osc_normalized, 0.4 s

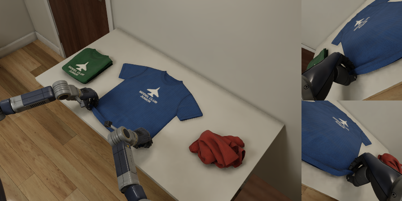R 579 -20 816, 1 0 -100, 100 6 1, 14, tips 15 31 124, 21 61 125, 4 60 126, -12 57 122, -28 59 109. L 557 306 816, 1 0 -100, -100 -6 -1, 14, tips 15 -32 124, 21 -62 126, 4 -61 125, -12 -57 122, -28 -58 109. Base. Camera 163 -514 1897, 45 46 -77, 71 -70 0

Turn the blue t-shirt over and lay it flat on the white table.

[0.000, 0.000, 0.000, 0.000, 0.000, 0.000, 1.00, -0.002, 0.035, 0.001, 0.000, -0.038, 0.000, 0.000, -0.042, 0.001, 0.000, -0.043, 0.001, 0.002, -0.039, 0.001, 0.000, 0.000, 0.000, 0.000, 0.000, 0.000, 1.00, 0.003, -0.035, 0.001, 0.000, 0.044, 0.002, 0.000, 0.036, 0.001, 0.000, 0.041, 0.001, 0.002, 0.037, 0.000, 0.000, 0.000, 0.000]
